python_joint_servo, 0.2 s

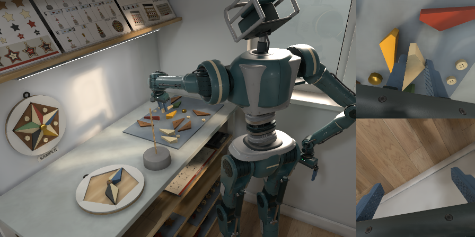R joints -44 38 -21 91 -163 36 -81, 39 -334 630, 0 2 -100, 95 33 1, 110. L joints 79 32 -104 45 106 -61 -46, 620 295 918, 11 -17 -98, 83 56 0, 28. Torso joints 506. Base. Camera -912 639 1700, 84 -24 -48, -31 -95 -8
right.servo_j([-0.765, 0.664, -0.372, 1.587, -2.845, 0.637, -1.409])
right.gripper.move(0.110)
left.servo_j([1.377, 0.554, -1.807, 0.787, 1.857, -1.071, -0.810])
left.gripper.move(0.028)
torso.move(0.506)
base.move(0.000, 0.000, 0.000)

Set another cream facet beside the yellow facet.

right.servo_j([-0.765, 0.664, -0.372, 1.588, -2.844, 0.638, -1.409])
left.servo_j([1.350, 0.535, -1.799, 0.753, 1.856, -1.057, -0.826])
left.gripper.move(0.023)
